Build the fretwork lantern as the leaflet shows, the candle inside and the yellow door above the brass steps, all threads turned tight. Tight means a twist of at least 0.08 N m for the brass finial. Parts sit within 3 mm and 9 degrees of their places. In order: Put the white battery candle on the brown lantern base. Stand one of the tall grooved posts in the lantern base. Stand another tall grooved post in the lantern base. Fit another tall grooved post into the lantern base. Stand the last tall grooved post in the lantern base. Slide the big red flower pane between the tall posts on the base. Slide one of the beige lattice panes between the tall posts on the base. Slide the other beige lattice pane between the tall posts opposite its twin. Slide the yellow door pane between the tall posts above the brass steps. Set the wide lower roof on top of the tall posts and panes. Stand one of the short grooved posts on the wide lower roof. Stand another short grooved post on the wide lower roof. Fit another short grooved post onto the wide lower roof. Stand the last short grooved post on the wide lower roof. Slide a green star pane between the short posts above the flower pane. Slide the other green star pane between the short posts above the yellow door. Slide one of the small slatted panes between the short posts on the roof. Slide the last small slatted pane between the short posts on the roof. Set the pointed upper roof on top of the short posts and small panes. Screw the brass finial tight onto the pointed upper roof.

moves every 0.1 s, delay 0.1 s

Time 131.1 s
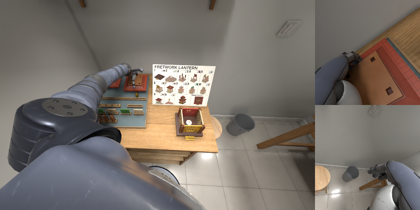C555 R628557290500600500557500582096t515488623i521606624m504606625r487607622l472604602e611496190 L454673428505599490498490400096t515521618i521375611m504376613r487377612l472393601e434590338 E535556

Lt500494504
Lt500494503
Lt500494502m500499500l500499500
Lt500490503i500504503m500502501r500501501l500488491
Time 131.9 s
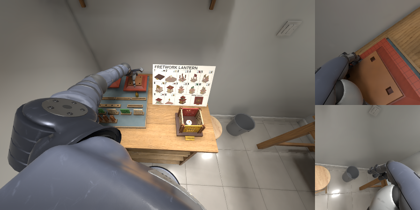C555 R628557290500600500557500582096t515488623i521606624m504606625r487607622l472604602e611496190 L454673428505599490498490400096t515498626i521380614m504379614r488379612l472384593e434590338 E535556

Lr500504502
Lt501476501
hold
hold
L500497500
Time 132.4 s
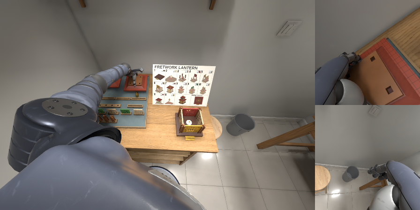C555 R628557290500600500557500582096t515488623i521606624m504606625r487607622l472604602e611496190 L454674428505599490498490400096t515497626i521380614m504379614r488379612l472384593e434590338 E535556

L500494500
L500491500
L500490500
hold
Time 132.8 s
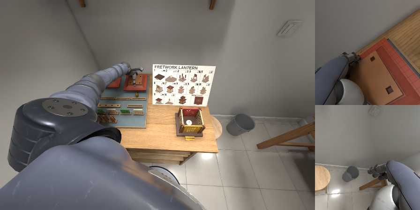C555 R628557290500600500557500582096t515488623i521606624m504606625r487607622l472604602e611496190 L454672428505599490498490401096t516497626i521380614m504379614r487380613l472384593e432589337 E535556

L500495499
hold
hold
L500487500
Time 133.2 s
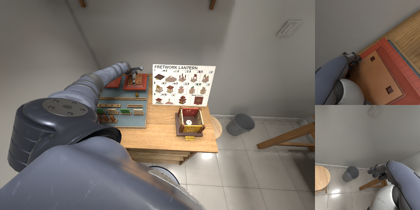C555 R628557290500600500557500582096t515488623i521606624m504606625r487607622l472604602e611496190 L454670428505599490498490401096t516497626i521380614m504379614r487380613l472384593e431588337 E535556

L500474498e479485500
L499461492t499476501i500514506e466476497
L500454483
L499454472
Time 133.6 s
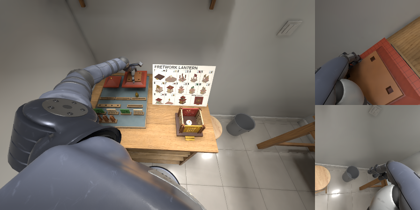C555 R628557290500600500557500582096t515488623i521606624m504606625r487607622l472604602e611496189 L454659425505599490498490400096t515497626i521380614m504379614r487380613l472384593e423583337 E535556

L499461462
L500473453
L501482448
L502490445
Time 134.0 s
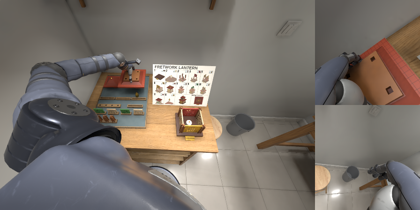C555 R628557290500600500557500582096t515488623i521606624m504606625r487607622l472604602e612496190 L454645409505599491498491400096t515497626i521380614m504379614r487380613l472384593e405570330 E535556

L505494444
L510496445
L514495446
L520495448
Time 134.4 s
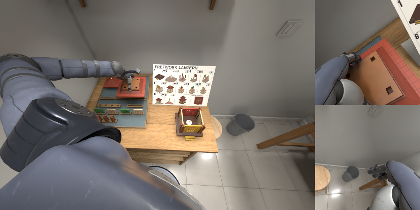C555 R628557290500600500557500582096t515488623i521606624m504606625r487607622l472604602e612496190 L456643386505599491499491400096t515497626i521380614m504379614r487380613l472384593e395558324 E535556

L525495451
L531495454
L535496456500501500500
L538496460
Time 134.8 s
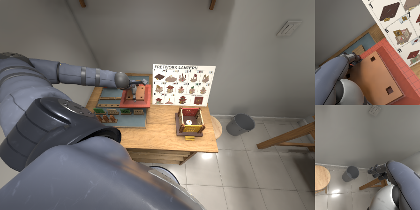C555 R628557290500600500557500582096t515488623i521606624m504606625r487607622l472604602e611496190 L468641365505599490498490400096t515497626i521380614m504379614r487380613l472384593e394557323 E535556

L541495463
L544495467e525540512
L546495469e533544513
L548496471e540546513
